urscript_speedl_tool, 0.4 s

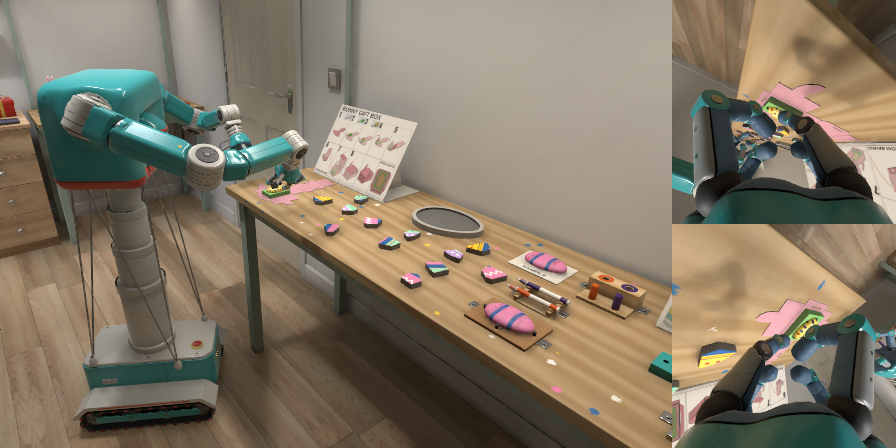R -167 537 1436, -22 81 54, -30 -59 75, 6, tips 0 0 123, 19 0 91, 0 19 91, -19 0 92. L -323 535 1642, 37 82 -44, -30 55 78, 6, tips 0 0 123, 19 0 91, 0 -20 91, -20 0 91. Base. Camera 615, 1 42 91, 100 -1 0

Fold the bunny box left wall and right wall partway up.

speedl(in_tool([0.010, -0.031, 0.142, 0.31, 0.00, 0.01]), a=5) # right
rq_move(242) # right
set_thumb([0.000, 0.000, 0.000]) # right
set_index([0.000, 0.000, 0.000]) # right
set_middle([0.000, 0.000, 0.000]) # right
set_ring([0.000, 0.000, 0.000]) # right
speedl(in_tool([0.004, 0.013, 0.150, -0.29, 0.11, 0.07]), a=5) # left
rq_move(243) # left
set_thumb([0.000, 0.000, 0.000]) # left
set_index([0.000, 0.000, 0.000]) # left
set_middle([0.000, 0.000, 0.000]) # left
set_ring([0.000, 0.000, 0.000]) # left
set_base([0.000, 0.000, 0.000])
